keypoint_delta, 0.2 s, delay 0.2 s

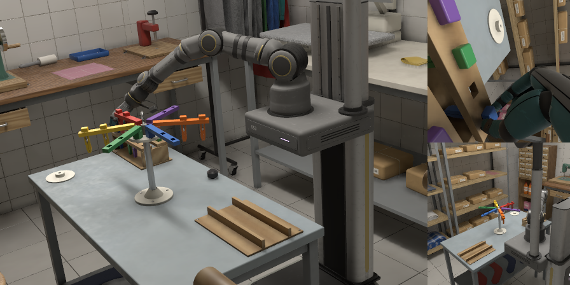R -418 686 2053, -28 87 41, -83 0 -56, 5, tips 13 26 104, 13 51 105, 6 36 60. Base. Camera 775, -3 35 94, 100 9 0

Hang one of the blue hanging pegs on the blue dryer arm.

R501414497495501498504501504t501504499i501496499m500500496 B500500500
